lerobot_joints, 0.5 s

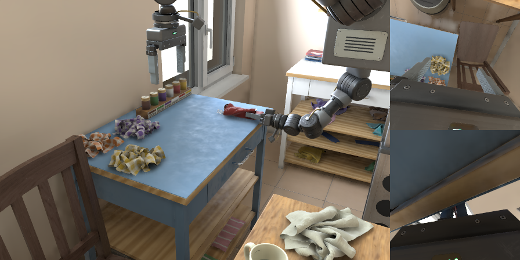R joints -1 13 -52 66 58 13 -131, 481 -218 781, 100 -5 0, 5 96 28, 8. L joints -40 134 26 112 -57 22 144, 468 426 1137, 0 0 -100, 0 100 0, 110. Torso joints 845. Base. Camera -41 1144 1385, 46 -78 -43, -86 -51 -1
{"right_j1.pos": -1.3, "right_j2.pos": 12.8, "right_j3.pos": -52.4, "right_j4.pos": 66.2, "right_j5.pos": 58.1, "right_j6.pos": 13.5, "right_j7.pos": -130.6, "right_grip.pos": 8, "left_j1.pos": -39.9, "left_j2.pos": 134.4, "left_j3.pos": 26.4, "left_j4.pos": 111.7, "left_j5.pos": -56.9, "left_j6.pos": 22.1, "left_j7.pos": 143.7, "left_grip.pos": 100, "t1.pos": 844.8, "forward.pos": 0.0, "left.pos": 0.0, "turn_left.pos": 0.0}

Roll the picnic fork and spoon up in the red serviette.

{"right_j1.pos": -3.6, "right_j2.pos": 12.8, "right_j3.pos": -47.5, "right_j4.pos": 70.2, "right_j5.pos": 54.1, "right_j6.pos": 14.7, "right_j7.pos": -113.4, "right_grip.pos": 6, "left_j1.pos": -39.9, "left_j2.pos": 134.4, "left_j3.pos": 26.4, "left_j4.pos": 111.8, "left_j5.pos": -56.9, "left_j6.pos": 22.1, "left_j7.pos": 143.7, "left_grip.pos": 100, "t1.pos": 844.8, "forward.pos": 0.0, "left.pos": 0.0, "turn_left.pos": 0.0}
